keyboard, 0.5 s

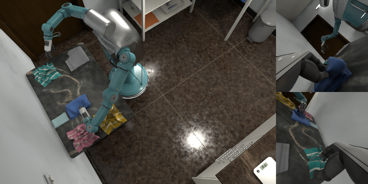R -781 1507 959, -7 100 -6, -24 -7 -97, 44, tips 15 17 124, 21 76 125, 4 77 125. L -497 1599 497, -40 73 56, 42 68 -59, 3, tips 17 -35 125, 21 -53 127, 6 -53 126. Base. Camera 2409, -3 93 37, 100 3 0

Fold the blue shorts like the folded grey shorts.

R> x1 L> a1 r8 w1 k4 l3 z87 thumb 0 28 -3 index -2 -27 -4 middle -2 -29 -3
